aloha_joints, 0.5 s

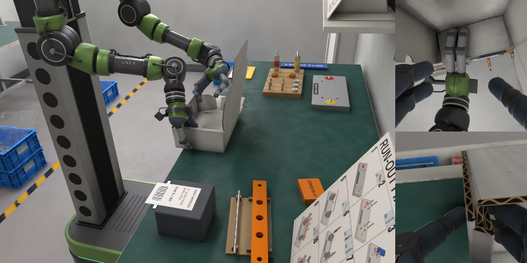R joints -17 -7 86 -43 -81 -60, 446 -196 822, 26 0 -96, -1 100 0, 4, tips 0 -1 144, 12 20 145, -12 20 145. L joints -4 -3 72 99 -52 129, 455 -20 914, -6 -92 -39, 94 -19 29, 55, tips 0 36 146, 12 -35 147, -12 -36 147. Torso joints 776. Base. Camera 780 -1059 1417, -29 81 -51, 95 30 -7
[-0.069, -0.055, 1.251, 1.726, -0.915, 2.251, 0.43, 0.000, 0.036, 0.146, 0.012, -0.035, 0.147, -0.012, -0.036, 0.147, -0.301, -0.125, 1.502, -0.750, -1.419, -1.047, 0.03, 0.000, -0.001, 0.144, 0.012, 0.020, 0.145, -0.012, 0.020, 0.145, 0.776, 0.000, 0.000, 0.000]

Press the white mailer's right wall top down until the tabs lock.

[-0.316, -0.034, 1.385, 1.513, -0.822, 1.999, 0.43, 0.000, 0.036, 0.146, 0.012, -0.035, 0.147, -0.012, -0.035, 0.147, -0.299, -0.129, 1.507, -0.750, -1.418, -1.054, 0.00, 0.000, 0.013, 0.136, 0.012, 0.013, 0.143, -0.012, 0.008, 0.141, 0.776, 0.000, 0.000, 0.000]
